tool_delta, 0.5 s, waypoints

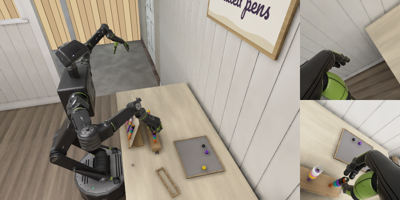R -14 880 825, -1 100 0, 100 1 -1, 15, tips 15 32 124, 24 62 125, 7 61 125, -10 40 66, -22 39 60. L -273 687 1552, 0 100 0, -96 0 -29, 96, tips 15 12 123, 21 -106 124, 4 -106 125, -13 -107 122, -28 -104 102. Base. Camera 1035, -3 62 79, 100 5 0

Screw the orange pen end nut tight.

R500500502501500549485t499505500i500490500m500491500l500500500 L500500500t500500500 B500500500
